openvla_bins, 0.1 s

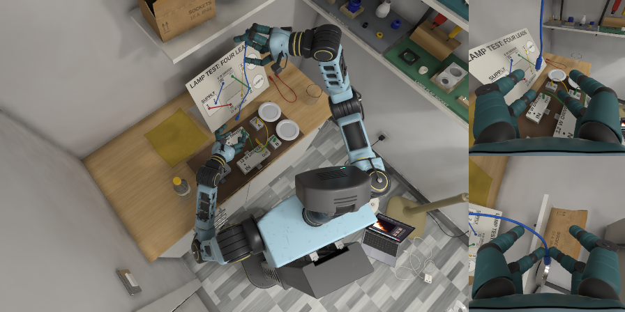R 31 -315 768, -89 -16 42, -35 -36 -87, 66, tips 19 -41 131, 19 41 131, -19 9 127, -19 -9 126. L -2 -86 1061, 40 -71 58, 91 39 -15, 66, tips 19 41 131, 19 -41 131, -19 -26 131, -19 25 131. Base. Camera 1260, 0 -35 -94

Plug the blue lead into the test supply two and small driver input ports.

128 128 128 128 128 128 151 128 128 128 128 128 128 128 128 128 128 128 128 128 128 128 128 128 128 150 128 128 128 128 128 128 128 128 128 128 128 128 128 128 128
